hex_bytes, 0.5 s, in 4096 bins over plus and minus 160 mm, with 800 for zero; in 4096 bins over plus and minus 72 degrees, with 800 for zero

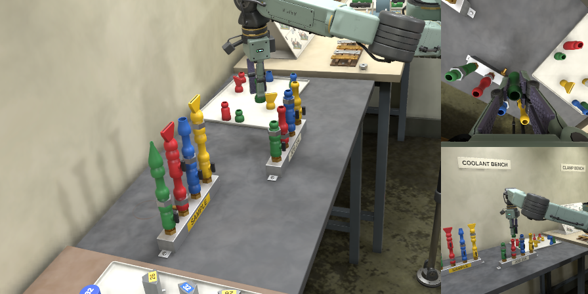R 37 562 1246, -1 100 0, -18 0 98, 19. Base. Camera 717, -6 50 86, 99 12 0

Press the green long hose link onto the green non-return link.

80F2AB723800800800FFF800800800
